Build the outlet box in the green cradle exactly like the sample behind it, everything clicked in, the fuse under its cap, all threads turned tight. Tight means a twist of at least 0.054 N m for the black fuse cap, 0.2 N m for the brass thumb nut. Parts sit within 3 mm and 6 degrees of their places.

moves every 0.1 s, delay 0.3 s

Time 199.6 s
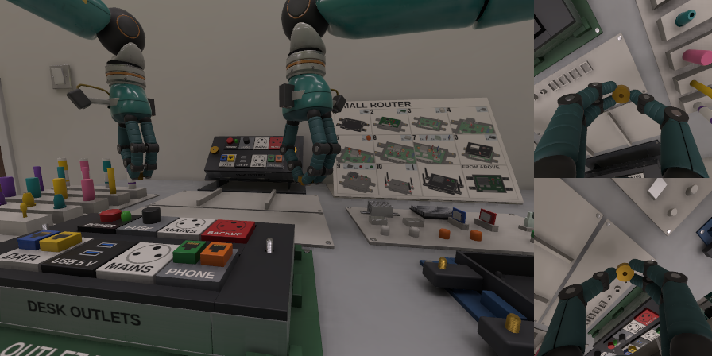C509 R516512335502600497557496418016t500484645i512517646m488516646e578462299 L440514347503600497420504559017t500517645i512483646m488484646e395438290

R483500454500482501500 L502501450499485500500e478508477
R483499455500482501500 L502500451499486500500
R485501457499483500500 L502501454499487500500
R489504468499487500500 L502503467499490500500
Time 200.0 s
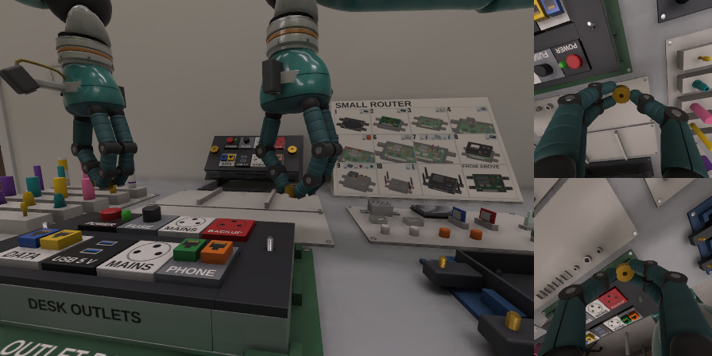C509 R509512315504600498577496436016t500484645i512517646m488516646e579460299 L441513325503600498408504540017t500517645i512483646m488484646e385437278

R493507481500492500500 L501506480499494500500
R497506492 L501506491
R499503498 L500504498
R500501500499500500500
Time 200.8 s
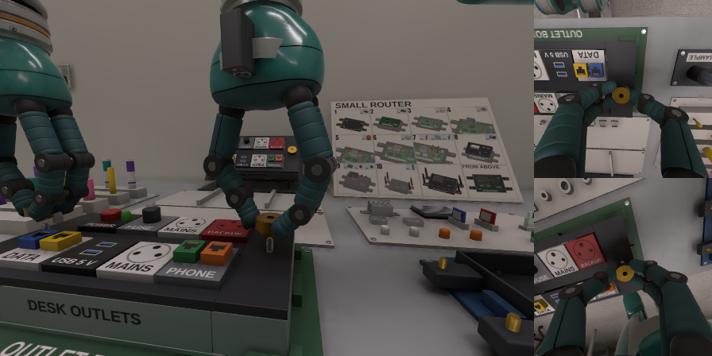C509 R501515295504600499592496460016t500484645i512517646m488516646e574462300 L442516304504600498402504520017t500517645i512483646m488484646e377441269

R500502502501490498500 L500503500499488499500
R499504504501481497500 L500505499498477498500
R499505503501478498500 L500505499499474498500
R500505501500479500500 L500505499500476499500
R500505500500487500500 L500505500500485500500
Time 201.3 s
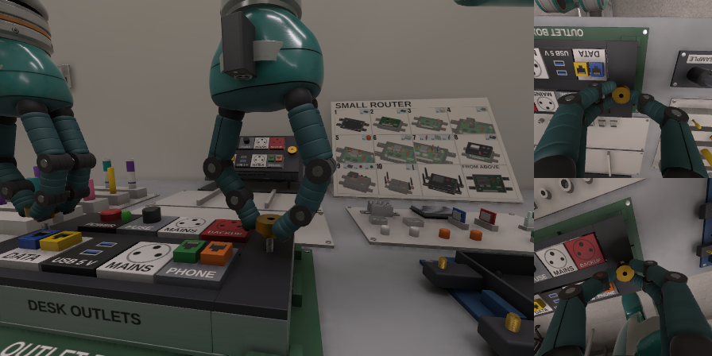C509 R501515295505600499594495466016t500484645i512517646m488516646e573462300 L442516304504600497401505513017t500517645i512483646m488484646e376442269

R500505500500500500500 L500505500500499500500
R500503500500525500500e500497500 L500503501500525500500e502497503
R500501501500547500500 L500501501500548500500
R501501501501557500500 L501501501501557500500
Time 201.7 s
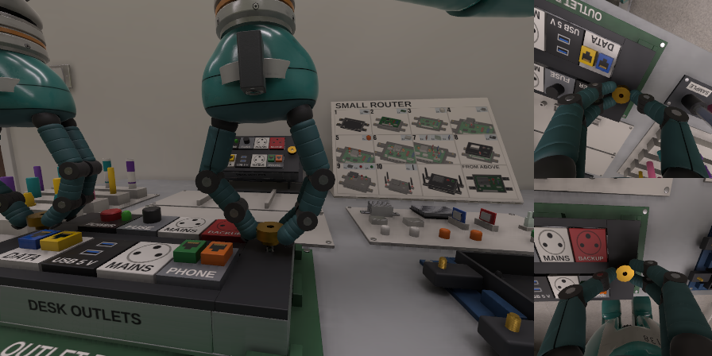C509 R501518296507600501600494493015t500484645i512516646m488516646e572464301 L442519304507600498402506480017t500517645i512483646m488484646e376443268

R501501501500559499500e503495499 L501501501501558500500i500510496e506496507
R501500501500559499500 L501501501500559500500
R501500501500559499500 L501500501500559501500
R501501500500559500500e506495498 L501500500501559500500
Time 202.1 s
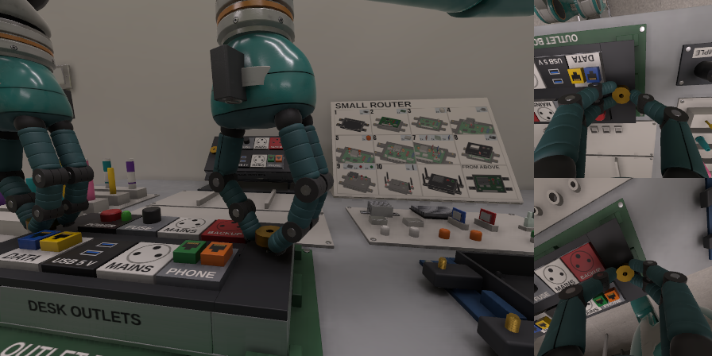C509 R501518296506600498572494431015t500484645i512516646m488516646e573462301 L443519304505600495412507548016t500517645i512483646m488485646e378442271

R501501500501559500500 L501501500501560500500
R501500499501559499500 L501501500500559500500
R501500499500559499500e506493498 L501500499500559500500e505496504
R500500499500559500500 L501500499501559500500
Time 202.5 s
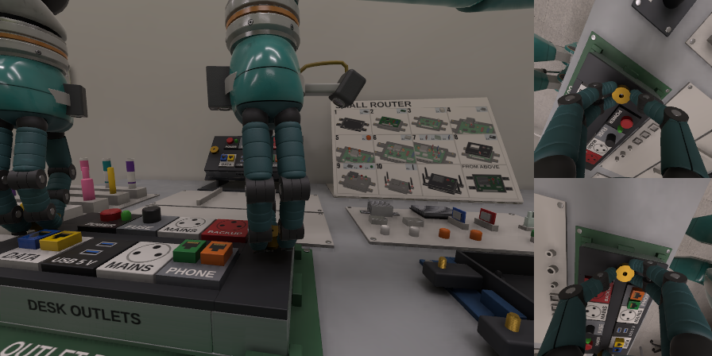C509 R502518297503600494490495401015t500484645i512516646m488516646e576460300 L443520304500600494483506598016t500517645i512484646m488485646e380441274

R500500499501559500500 L501500499501559500500
R500500499500559499500i500491496m500493498e504489498 L500500499500558500500
R500500499500559499500 L500500498500559500500e498501498
R499500499500558499500 L499500498501559500500
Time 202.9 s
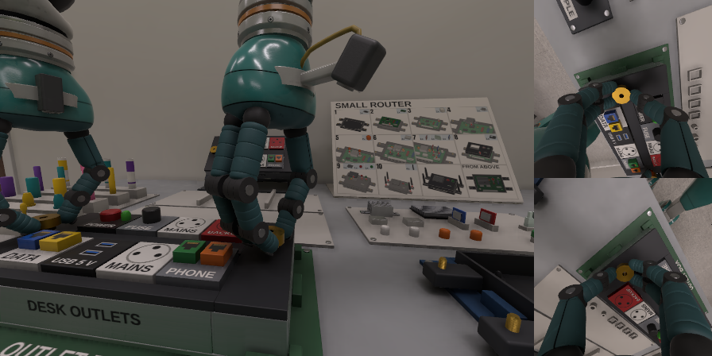C509 R502518296499600495423496437015t500484645i512516646m488516646e578458299 L443519304496600496558506581016t500517645i512484646m488485646e381440275

R499500499501559500500 L499501499501559500500
R499500499501559500500 L499500499501559500500
R499500499500559499500 L499500499500559500500e496501493
R499500500500559499500 L499500500500558501500
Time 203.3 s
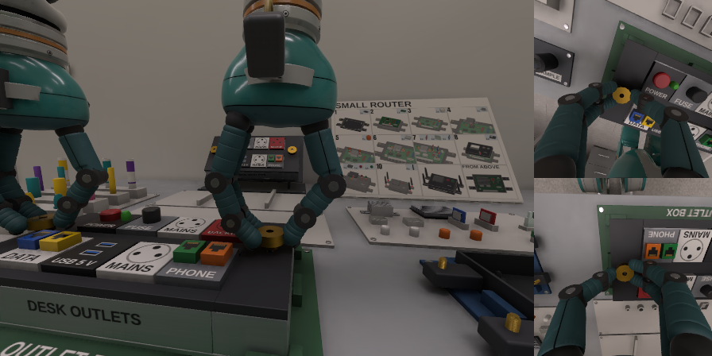C509 R502519296497600498402497520015t500483645i512516646m488516646e579453298 L443520304495600501600505506015t500517645i512484645m488485646e380442275

R499500500500560500500e493488498 L499500500501559500500m500506499
R499500500501559500500 L498500500501559500500
R498500500501558499500 L498500500501559500500
R499500501500558499500 L498500501500558500500e497501494
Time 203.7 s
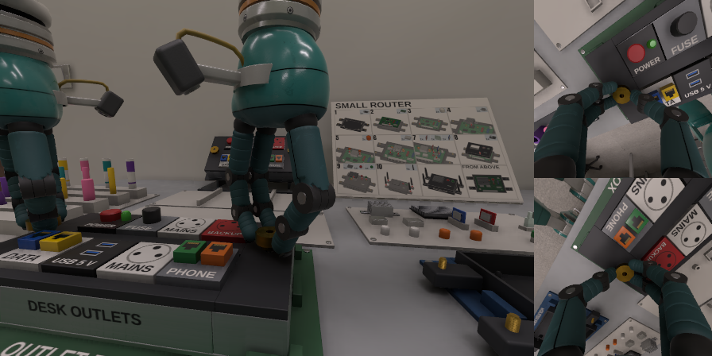C509 R502518296498600503455496589015t500483645i512516646m488516646e577449297 L443519303498600505567505426015t500517645i512484645m488485646e378443272

R499500501500559500500 L498500501500558500500
R499500501501560500500e491490498 L499500501501559500500
R499500501501555499500 L499500501501555500500
R500500501500534499500 L499500501500535500500
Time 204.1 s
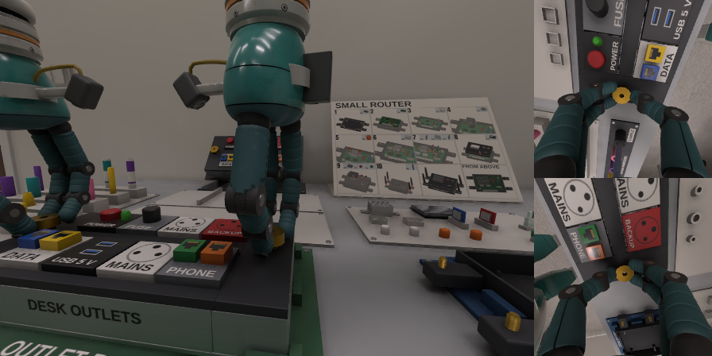C509 R501518296502600505541495591015t500483645i512516646m488516646e574445297 L443519303504600505485505401015t500517645i512484645m488485646e375445268

R500500500500512500500
hold
hold
R500500500500498500500t500509497i500494498m500494498 Lt500492497i500507498m500505498
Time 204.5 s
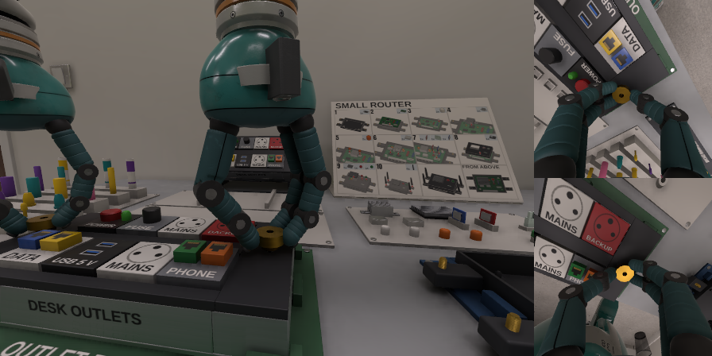C509 R501518296505600503592494539015t500483645i512516646m488516646e571441296 L443519303507600501422506437015t500517645i512484646m488485646e374446268

R501500500500494500500t500503499i500498499m500498499 L500500500500495500500t500497499i500502499m500502499
R501497500499475500500t500499500i500501500m500501500e503499499 L501498500500475502500t500501500i500499500m500499500
R501495499497454500500t500498500i500502500m500502500 L501496500500454503500t500502500i500498500m500498500
R501496499498445500500t500497500i500503500m500504500 L501496499500444502500t500503500i500497500m500497500e504494504
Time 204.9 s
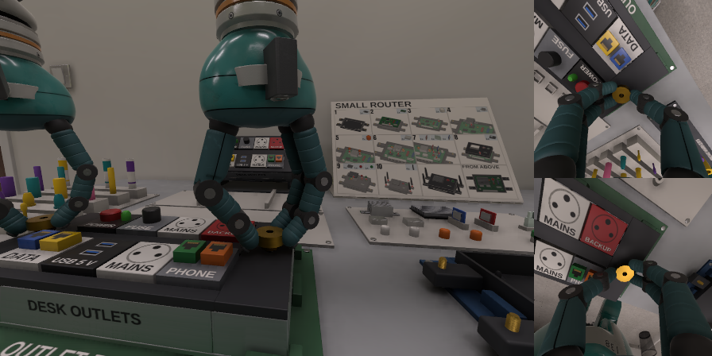C509 R501518296505600504592494538015t500483645i512516646m488516646e571442296 L442519303507600501421506439016t500517645i512484646m488485646e374445268

R501499500499442500500i500503500 L502499499500442500500e504494504
R501500500500441500500t500498500 L502500500500441499500i500499500
R501500500500442501500i500501500 L501500500499441499500t500501500i500499500m500497500
R501500500499441501500t500498500i500501500m500501500e508510501 L501500500499441500500t500501500e504496506
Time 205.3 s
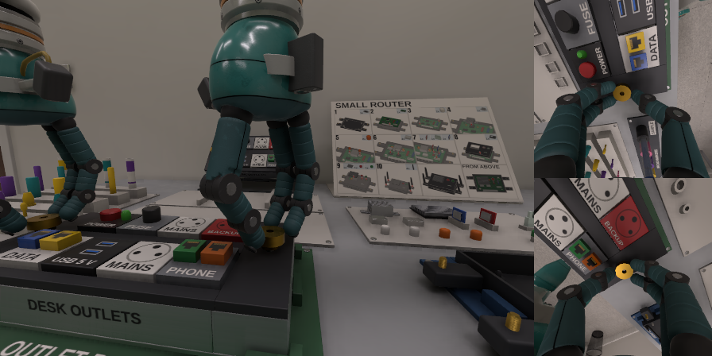C509 R501517295504600503556495583021t500481646i512518646m488518646e573443296 L443518303502600504468504405021t500520645i512481646m488482647e376444269

R501500501499441501500 L501500501499441500500
R501500501500441501500 L501500501500441500500t500501500i500499500
R501500501500441500500e505509501 L500500501500441500500e506496505
R500500501500441500500 L500500501499441500500
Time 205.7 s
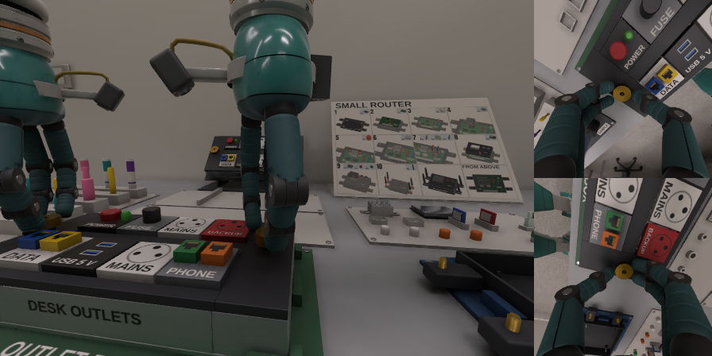C509 R502517296500600504470496595025t500478646i512520646m488520646e576448297 L443518303498600503554504416025t500521645i512480646m488479646e378443272

R500500501499441501500 L500500501499441499500
R500500501499442501500e502509501 L500500501500442500500e502499502
R500500501500441500500 L500500501500441500500
R500500501500441500500 L500500501500441500500e500497499
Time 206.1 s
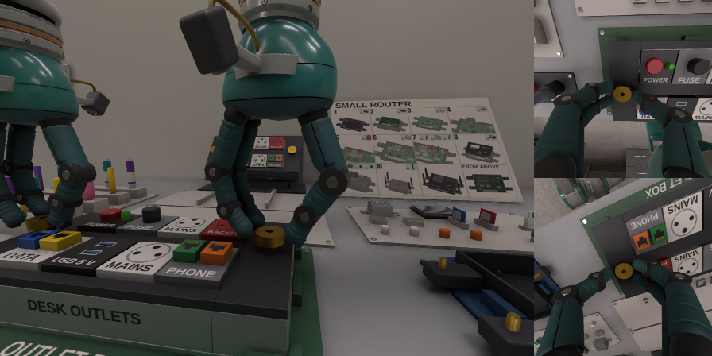C509 R502517296497600501403497525026t500477646i512521646m488521646e579454298 L443518304496600499600504501026t500522645i512479646m488479647e380442274

R499500501500441501500 L499500501499441500500
R499500501500441501500 L499500501499441500500
R499500501500441500500e494506502 L498501500500441500500e497500495
R499500501500441500500 L498500500500441500500
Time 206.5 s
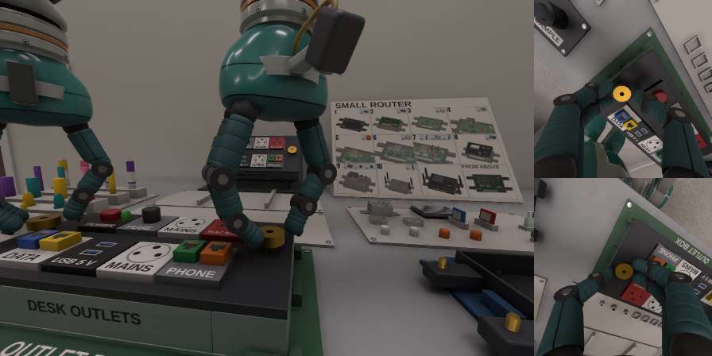C509 R502517296498600497414497450026t500477646i512521646m488521646e578457299 L443518304497600497570504572026t500522645i512479646m488479647e380441274

R498500500500441501500 L499499500500441500500
R498500500499441501500e492505502 L499500500499441500500
R499500500500441500500 L499501499499442500500
R499500499500441500500 L499500499500441500500e497499494
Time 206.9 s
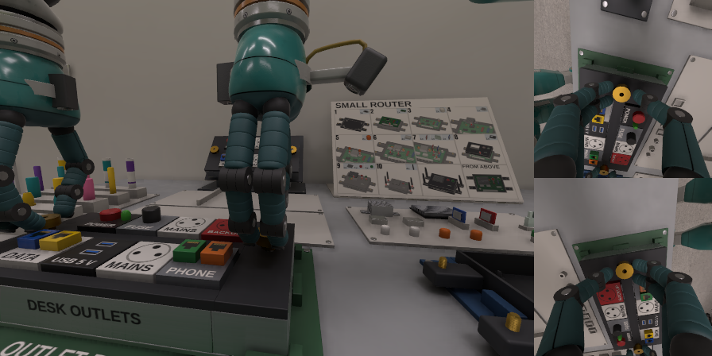C509 R502517297501600495497495400026t500477646i512521646m488521646e576462300 L443518304501600495476505597026t500522645i512479646m488479647e378441272

R499501499500441500500 L499500499500441500500
R499503499500442501500e496505501 L500501499500442500500
R500505499499446501500t500504500i500497500m500497500 L500503499500446500500i500499500
R500504499499467500500t500511500i500490500m500490500 L500503499500467499500t500496499i500503499m500504499
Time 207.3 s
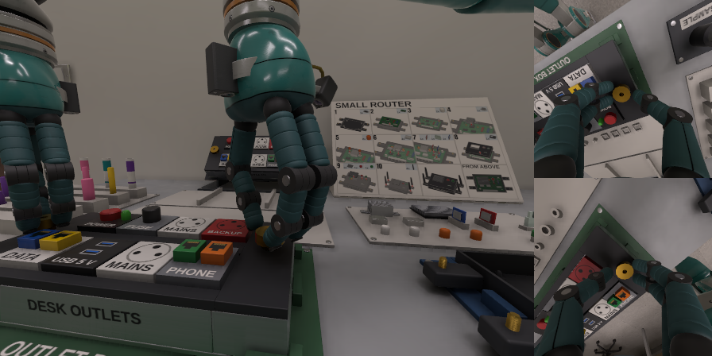C509 R501517296505600496568494427026t500477646i512521646m488521646e574463301 L442518304504600497415505552026t500522645i512479646m488479647e377442270

Rt500505498i500497499m500497499 L500503500t500498500i500502500m500503500
Rt500510496i500493498m500492498 Lt500490500i500511500m500510500
Rt500515492i500489495m500488495 Lt500496499i500502500m500503499
Rt500513494i500490496m500489496 Lt500490496i500507497m500508497
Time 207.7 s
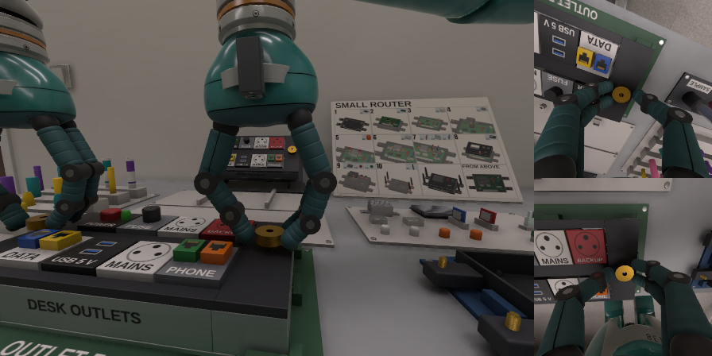C509 R501518296506600499599494492018t500483646i512517647m488518647e572465301 L442519304505600500402505481024t500521645i512480646m488480646e376443268

Rt500511496i500491497 Lt500483492i500512495m500512495
Li500513495m500512495
R500499500500504500500 L500499500500504500500t500486494i500512496m500511496
R500500501501525500500 L500499500500525501500t500489496i500510497m500508497e502496502
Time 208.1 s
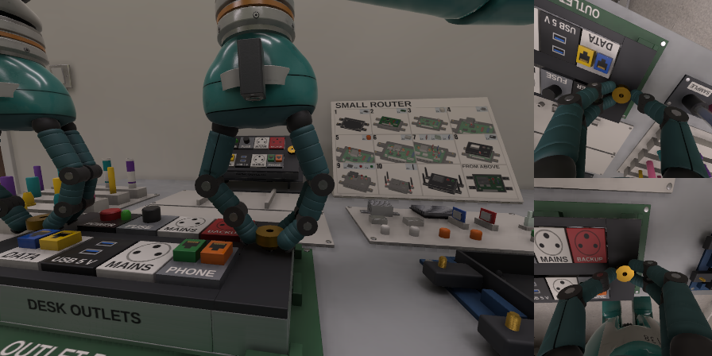C509 R501518296506600499599494492015t500484644i512516646m488517646e572465301 L442520304505600500402505482017t500517645i512482646m488483646e376443269

R501500501501547500500 L500499501500547501500
R501500501500556500500e504495499 L501500501500556500500
R501500501500559499500 L501500500500558500500e503497504
R501499501500559499500 L501499500501559500500
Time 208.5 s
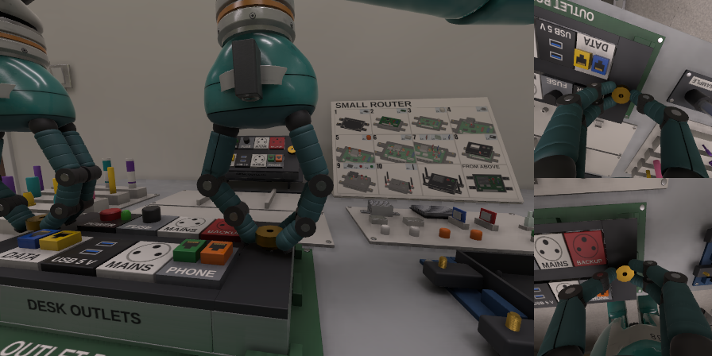C509 R501518296506600499597494475015t500484644i512516646m488517646e573465301 L442520304505600500400505498016t500516644i512482646m488484646e376442269

R501500500501559500500t500512495 L501500500501559500500t500487495i500511496m500509497
R501500500501558500500t500511496m500491497e506494498 L501500500500558500500t500488496i500510497m500508498
R501500500500558499500 L501500500500559500500t500489496
R501500499500559499500 L500500500501559500500e505498505
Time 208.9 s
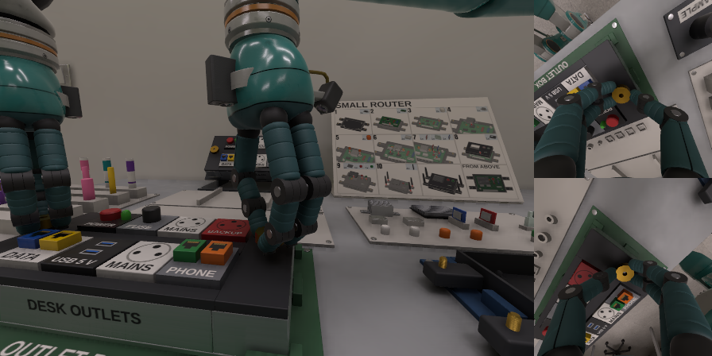C509 R502518297503600495533495406015t500484645i512516646m488516646e575463300 L443520304503600496443505582016t500517645i512483646m488484646e378441272

R501500499500559500500 L500500500501559500500
R501500499500559500500e504493498 L500500499501559500500t500488495i500511496m500509497
R500500499500559499500 L500500499501559500500t500486494i500512496m500510496e502500502
R500499499500559499500t500512495i500491497m500490497 L500500499501559501500t500484493i500513495m500511496
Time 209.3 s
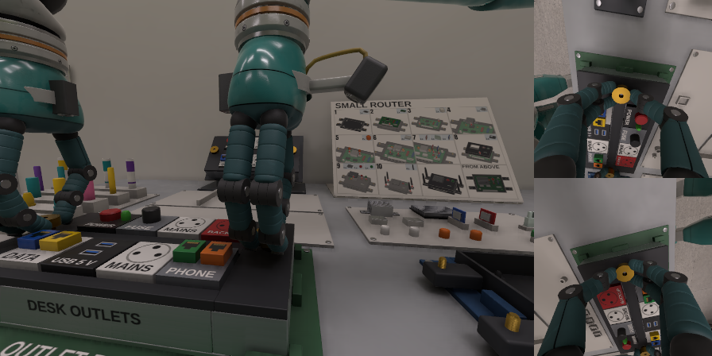C509 R502519296499600496447496415015t500484645i512516646m488516646e578461299 L443520304499600495528505596016t500517645i512483646m488484646e380441274

R500500499501559499500t500514494i500490496m500489496 L500500500501559501500t500483492i500514495m500511495
R500500499501559500500t500511495i500492497m500491497 L500500499500559500500
R499500499500558500500t500513495i500490497m500490497 L499500499500558500500e497500496
R499500499500559500500t500511495i500492497m500492497e496490500 L499500500500559500500
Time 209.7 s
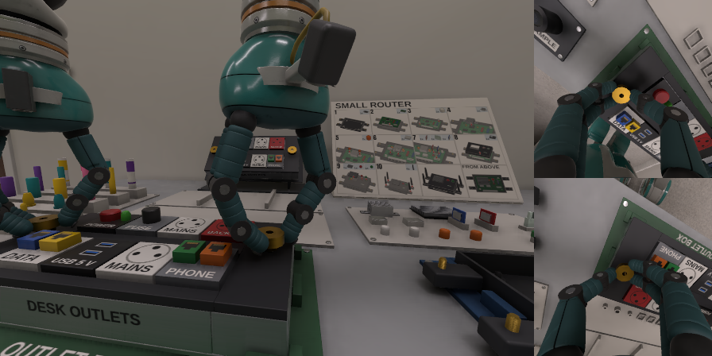C509 R502519296497600499401497488015t500484645i512515646m488516646e579457298 L444520304496600498592504538015t500516645i512483646m488485646e380442275

R499500499500559499500 L499500500501559500500
R499500500500559499500t500513495i500491497m500490497e494489499 L499500500501558500500
R499500500500559499500t500511495i500492497m500491497 L499499500500559500500
R499500500500559499500 L499500500500559500500
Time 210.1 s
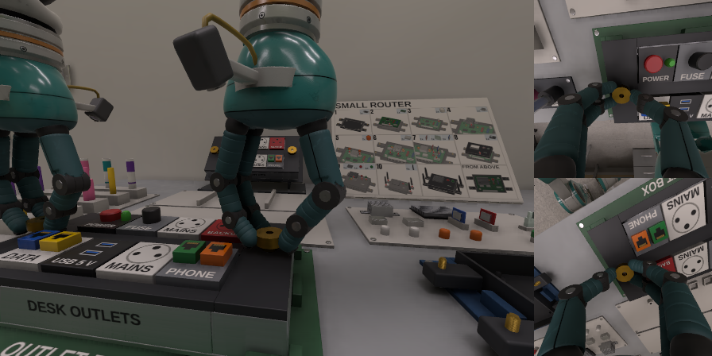C509 R502519296498600503421497562015t500484645i512515646m488516646e578454298 L443520303496600501592504462015t500516645i512483646m488485646e379442274

R499500500501559500500e494491499 L499500500501559500500
R499500500501559500500t500512495 L499499500501559500500
R499500501500559499500e492489498 L499499500500559500500
R499500501500558499500t500511496 L499500501500558500500e499500496
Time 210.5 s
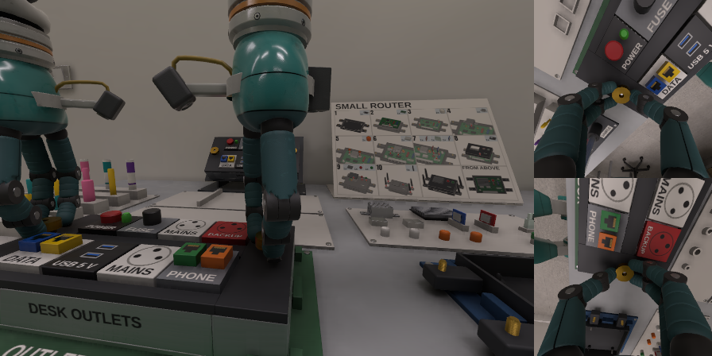C509 R502519295502600504499496600015t500484645i512515646m488516646e575450298 L443521303499600503528503404015t500516645i512483646m488485645e377444272

R499500501501554499500 L499499501500554500500
R500500501501534500500 L500499501501534500500
R500500500500512500500 L500500500500512500500
hold
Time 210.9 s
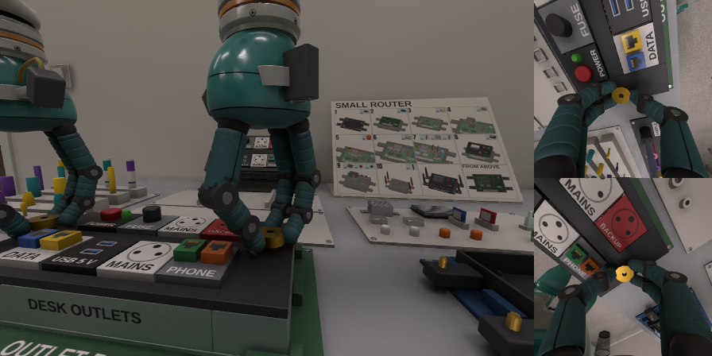C509 R501518296505600502577495564015t500484645i512515645m488516646e572445297 L443520303503600503443504418015t500516644i512483646m488485646e376444269

hold
R500498500500499500500t500509497i500494498m500494498 L500498500t500488495i500511496m500508497
R500497500500494500500t500503499i500498499m500498499 L500497500500495500500t500496499i500504499m500503500
R500495499500475501500t500499500i500501500m500501500 L501495499500475500500t500501500i500499500m500499500
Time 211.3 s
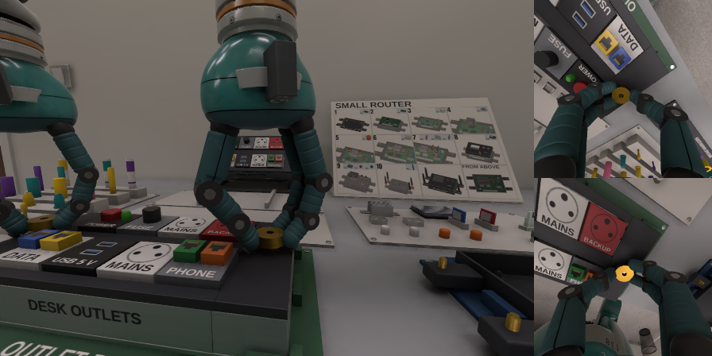C509 R501519296506600501593494538015t500483645i512515645m488516646e571444297 L442520303504600502421504439015t500516644i512483646m488485645e375445269

R501494499500454501500t500498500i500502500m500502500 L501494499500454500500t500502500i500498500m500498500
R501496499500444501500t500497500i500503500m500503500e506504500 L501496499500444500500t500502499i500497499m500498499
R501499499500442500500 L502499499500441500500i500498500e504495504
R501500500499441500500 L502501500499441500500m500498500
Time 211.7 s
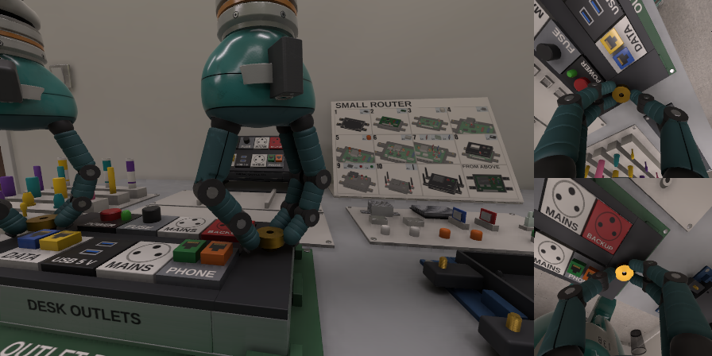C509 R501518296505600502585495553017t500482645i512516646m488517646e572445297 L443519303504600502432504426018t500518645i512482647m488484646e375445269

R502500500499441500500t500499500i500501500 L501501501499442500500t500502501m500498501
R502501500500441501500t500499500i500502500m500501500 L500501500499441500500t500502501i500499500m500497501
R501500500500441501500t500498500m500501500 L501500500500441500500e505495505
R501500501499441500500m500501500 L501500501500441500500t500501500
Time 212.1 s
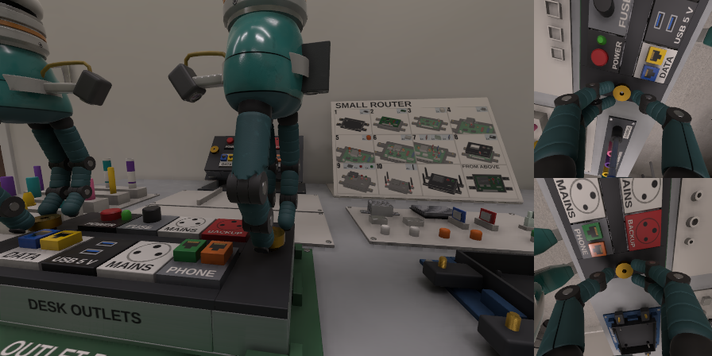C509 R502517296502600504514496599023t500479645i512519646m488520646e574447297 L443518303500600504513504401022t500520644i512480646m488482646e377443271

R501500501499442500500m500501500e505508501 L501499502500441500500t500501500
R500500502500442501500 L500500501499441500500
R500500502500441501500 L500500501500441500500e503497503
R500500501499441500500 L500500501500441500500
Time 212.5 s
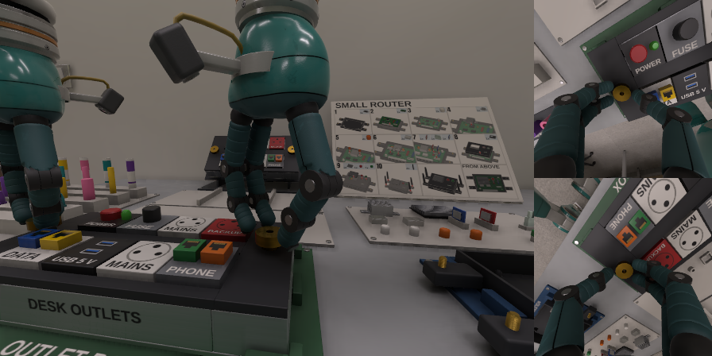C509 R502517296499600503431497573026t500478645i512521646m488521646e578453298 L443518304497600502585504448025t500521645i512479646m488479646e379442273

R500500501499441500500 L500500501500441499500
R499501501500441501500e498507502 L499501501499441500500e500498499
R499500501500441501500 L499500501499442500500
R499500501500441500500 L499499501500442500500
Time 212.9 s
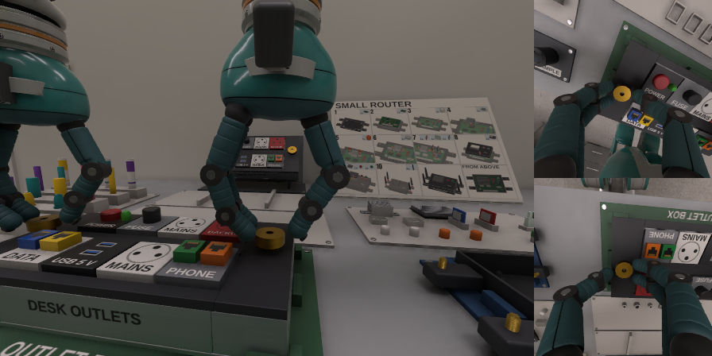C509 R502517296497600498402497481027t500477645i512521646m488521646e579459299 L443518304496600498589504545026t500522645i512479646m488479646e380441274

R499500501500441500500e494506502 L499500500500441500500e497499496
R498500501500441501500 L499500500500440500500
R499500500499441501500 L499500500500441500500
R499501499499441500500e493504502 L498501499499442500500
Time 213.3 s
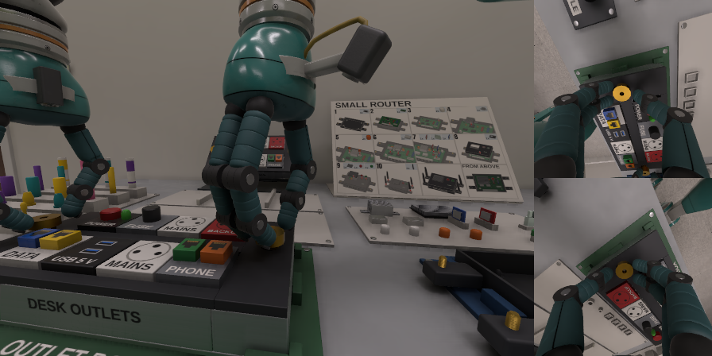C509 R502517297500600496454496411027t500477645i512521646m488521646e577461300 L443518304499600495521505598026t500522645i512479646m488479646e379441273

R499500500500442501500 L499500499499442500500
R499500499500441501500 L499500499500441500500e496499493
R499500499500441500500 L499500499500441500500
R499503499500441500500 L500501499500441499500
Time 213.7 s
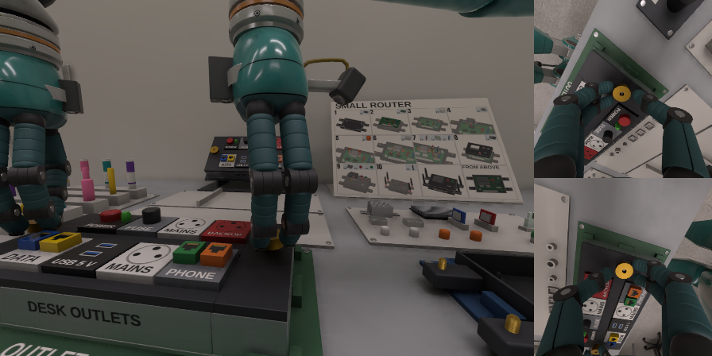C509 R501517296503600495540494409027t500477645i512521646m488521646e574464300 L443518304503600496437505577026t500522645i512479646m488479646e377442271

R499506499500446501500t500504500i500497500m500496500e498506501 L500503499499446499500
R500505499500467501500t500511500i500490500m500489500e500501500 L500504500499467500500t500496499i500503499m500504499
R501501500500490500500t500504499i500498500m500497499 L500503500t500497500i500503500m500503500
Rt500508496i500494498m500493497 Lt500490500i500510500m500510500
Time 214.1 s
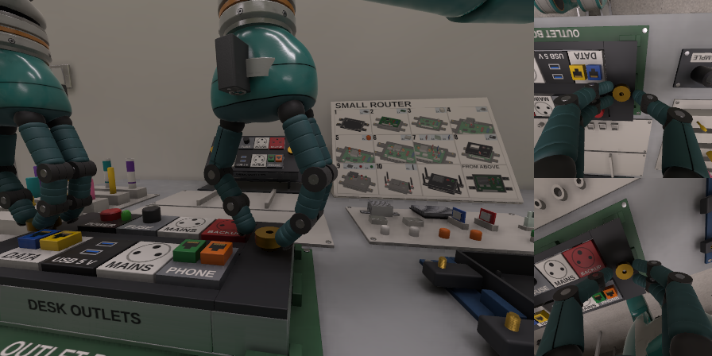C509 R501517296506600498593494464027t500477645i512521646m488521646e573466301 L442519304505600499401505510026t500522645i512479646m488479646e376442269

Rt500515492i500490495m500488494 L500501500500501500500t500496499i500502499m500503499
Rt500516492 L500500500t500490496i500506498m500507497
Rt500514494i500491497m500488496 Lt500484492i500511495m500512494
Rt500511496i500494498m500491497
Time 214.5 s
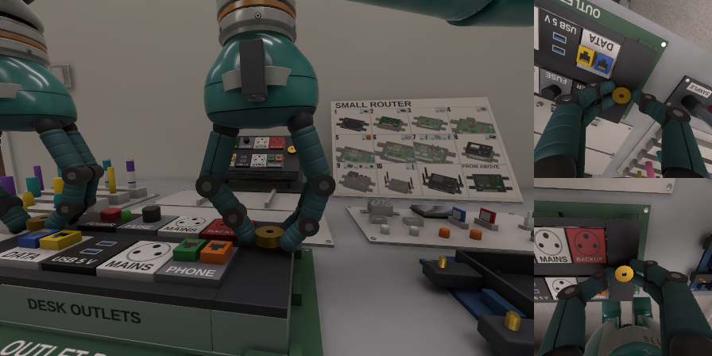C509 R501519296506600499600494492017t500482645i512516646m488517646e573466301 L442520304505600500402505481018t500518646i512483647m488483647e376442269

R500499500500504500500 L500500500500504500500t500483493i500514495m500514495
R500499501500525500500 L500500500500525500500
R500499501500547500500 L500500501501547500500
R500499501501557499500 L501500501501557500500
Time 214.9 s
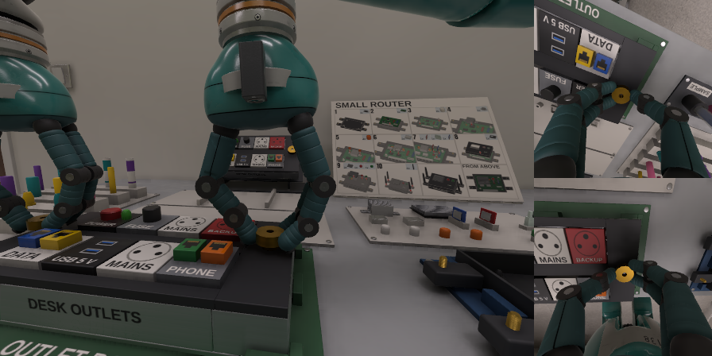C509 R501519296506600499599494492016t500483644i512515645m488517646e573466301 L442520304505600500402505481016t500517644i512483646m488483646e376442269

R501499501501558499500e504495499 L501500501500559500500t500486494i500512496m500511496
R501499501500559500500 L501500500500559500500t500489496i500509497m500508497
R501499500500559500500e507494498 L501500500501559500500e505497506
R501499500500559499500 L501500500501559500500
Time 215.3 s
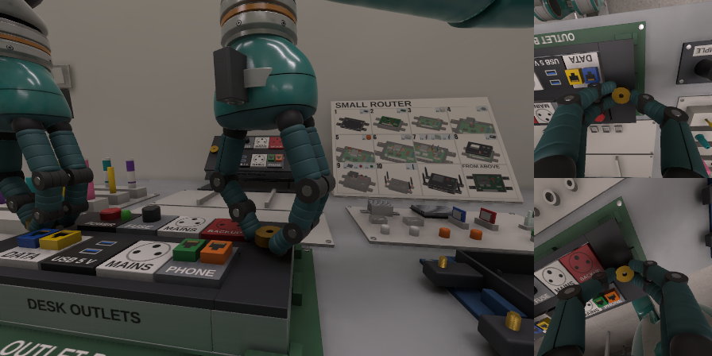C509 R501519296505600497578494438016t500483644i512516645m488517646e573466301 L442520304505600498408505539016t500517644i512483646m488485646e376443270

R501499500501559499500 L501500500501559501500
R501499500501559500500e506494498 L501500500500559501500
R501499499500558500500 L500500500500558500500e503497503
R501499499500559499500 L500500499501559500500
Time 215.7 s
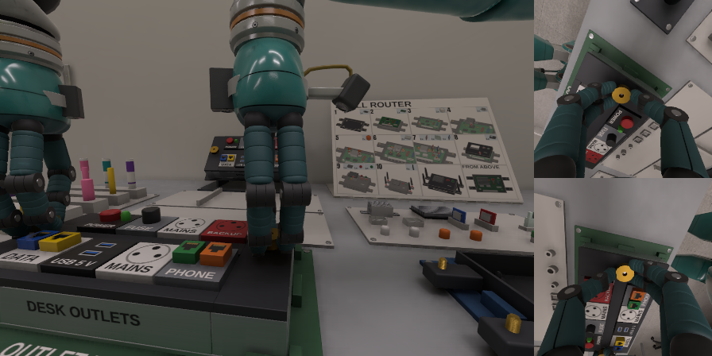C509 R502519297501600495489495401016t500484644i512516645m488517646e576464300 L443520304501600495484505599016t500517645i512483646m488484646e379443273

R500499499500559499500 L500500499501559500500t500487495i500510497m500509497
R500499499500559500500i500492498m500490497e502491498 L500500499500559500500t500485494i500511496m500510497
R500499499500558500500t500510496m500491497 L500500499500558500500t500484493i500513496m500512496
R499499499500559499500 L500500499501559500500t500483492i500514495
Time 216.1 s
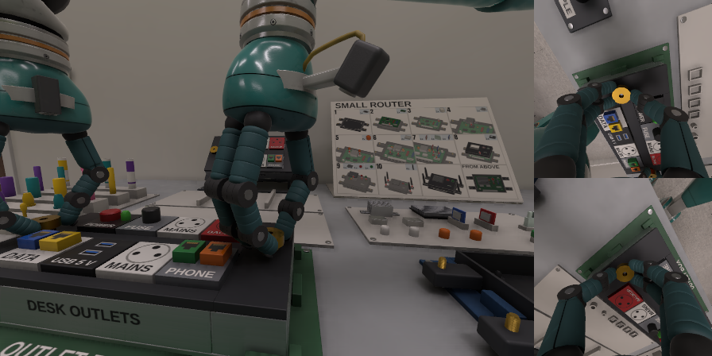C509 R502519296498600497416497447016t500484644i512516645m488517646e579461299 L443520304497600497567504574016t500517645i512483646m488485646e380442275

R499499499501559499500e497490499 L500500499501559500500t500488495i500509497m500508497e498500497
R499500499501559499500t500512496m500491497 L499500500500559500500m500507498
R499500499500559500500t500511496i500494498 L499500500500559500500i500510496m500508497
R499500499500559500500t500512495i500493497e495490500 L499500500501559500500
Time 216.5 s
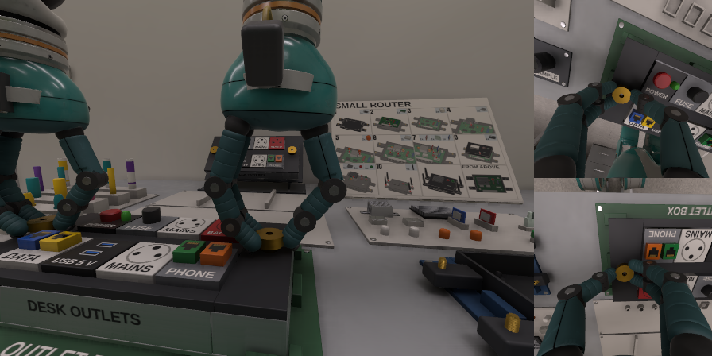C509 R502519296497600500402497521015t500483644i512515646m488516646e579459299 L443520304496600500600504506016t500517645i512483646m488485646e379443275

R499500500500559499500t500511496 L499500500501559500500t500486494i500512496m500509497e496500493
R499500500500559499500t500513495i500492497m500490497 L499500500500558500500t500484493i500513495m500511496
R499499500500559499500t500512495i500493497m500491497 L499500500500558500500t500483493
R499500500500558500500t500514495i500491497m500489497e494491499 L499500500500559500500i500514495
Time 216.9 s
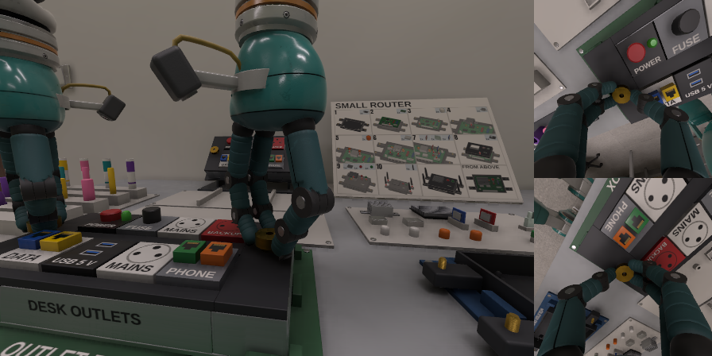C509 R502519296500600504466496594015t500483645i512515646m488516646e576453299 L443520303498600503558504419016t500517645i512483646m488485646e377444272

R499500501501559500500t500511496i500494498m500492497 L499500500501559500500m500511496
R499500501501559499500 L499500501501558500500
R499500501500555499500t500511495i500493497m500491496e494493499 L499500501500555500500
R500500501500534500500t500513494i500491497m500489496 L500500500500535500500
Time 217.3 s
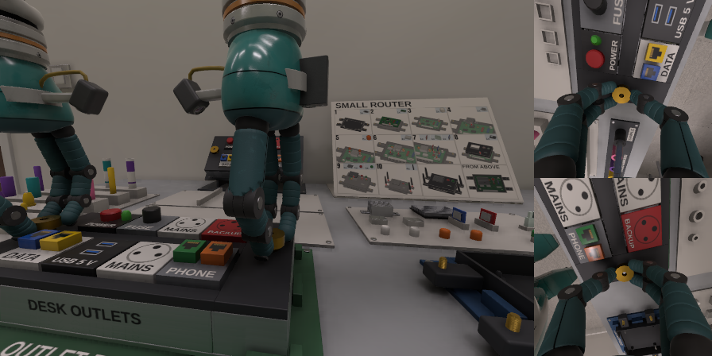C509 R501519295503600503551496586015t500484645i512515645m488516646e573450298 L443520303502600503473504404015t500517645i512483646m488485646e376445270

R500500500500512500500t500510496i500493498m500491497
hold
hold
R500498500500499500500t500505498i500496499m500495499 L500498500t500492497i500507498m500506498
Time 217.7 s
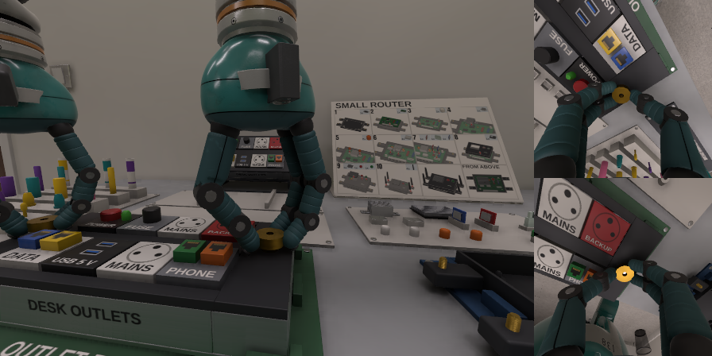C509 R501519296505600501592495538015t500484645i512515645m488516646e572448298 L442520303504600502421505439015t500516644i512483646m488485646e375446269

R501496500500494500500t500501500i500499500m500499500 L500496500500495500500t500501500i500501500m500501500
R501495500500475500500t500499500i500501500m500501500 L501495499500474500500t500501500i500499500m500499500e502495500
R501494499500454501500t500498500i500503500m500503500 L501495499500454500500t500502500i500498500m500497500e503494501
R501496498500444501500 L501497499499444500500t500501499i500497499e503497503
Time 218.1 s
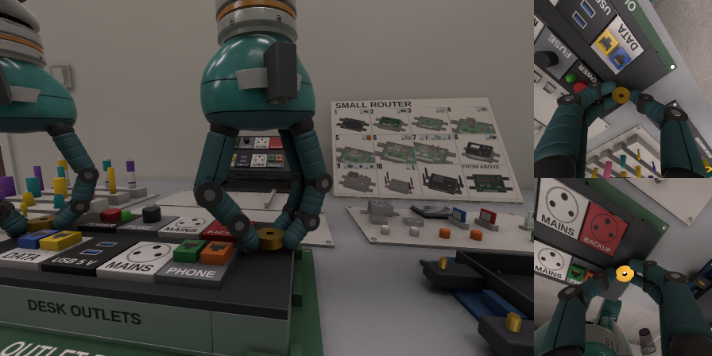C509 R501519296506600501592495539016t500483645i512516646m488517646e572448298 L442520303504600502422505438016t500517645i512482646m488485646e375446269

R501499499500442500500t500499499 L502499500499441500500i500498500
R501500500499442500500 L502500500500442500500t500502500m500498500
R502500500499441501500t500498500i500502500m500501500e508508500 L501500500500442500500m500497500e504496505
R501500500500441501500t500498501m500501500 L501500500499441500500m500498500
